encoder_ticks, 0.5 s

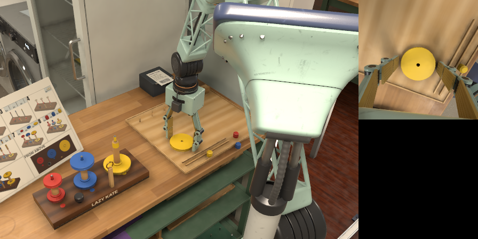R joints 15 29 126 0 25 59, 605 -154 31, 0 0 -100, -96 -27 0, 110. Torso joints 22. Base. Camera -236 603 1012, 59 -52 -62, -64 -77 4
2220,2378,3480,2052,2333,2721,110,22,0,0,2048

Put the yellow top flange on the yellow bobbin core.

2220,2378,3480,2052,2334,2718,55,22,0,0,2048
